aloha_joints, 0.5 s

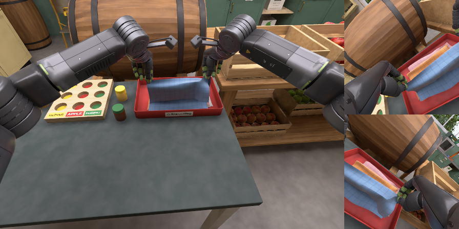R joints 92 32 -78 74 -117 69 -140, 663 -169 139, -1 3 -100, 100 8 -1, 0, tips 15 43 123, 21 56 125, 4 55 125, -13 50 122, -28 52 110. L joints 92 17 -78 71 55 -76 54, 655 53 141, 0 -2 -100, -100 2 0, 0, tips 16 -37 125, 23 -51 126, 5 -48 125, -12 -47 122, -28 -49 109. Torso joints 244. Base. Head -3 42. Camera 120 -5 512, 68 -4 -73, -5 -100 0
[1.607, 0.300, -1.361, 1.239, 0.965, -1.322, 0.934, 0.00, 0.016, -0.037, 0.125, 0.023, -0.051, 0.126, 0.005, -0.048, 0.125, -0.012, -0.047, 0.122, -0.028, -0.049, 0.109, 1.606, 0.560, -1.369, 1.300, -2.040, 1.205, -2.440, 0.00, 0.015, 0.043, 0.123, 0.021, 0.056, 0.125, 0.004, 0.055, 0.125, -0.013, 0.050, 0.122, -0.028, 0.052, 0.110, 0.244, 0.000, 0.000, 0.000, -0.052, 0.734]

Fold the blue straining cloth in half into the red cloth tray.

[1.599, 0.280, -1.362, 1.188, 0.958, -1.302, 0.919, 0.00, 0.020, -0.072, 0.108, 0.018, -0.031, 0.117, 0.005, -0.040, 0.121, -0.012, -0.047, 0.122, -0.028, -0.050, 0.109, 1.596, 0.541, -1.372, 1.256, -2.044, 1.182, -2.458, 0.00, 0.019, 0.069, 0.109, 0.019, 0.039, 0.118, 0.005, 0.047, 0.121, -0.013, 0.051, 0.122, -0.028, 0.052, 0.110, 0.244, 0.000, 0.000, 0.000, -0.052, 0.734]
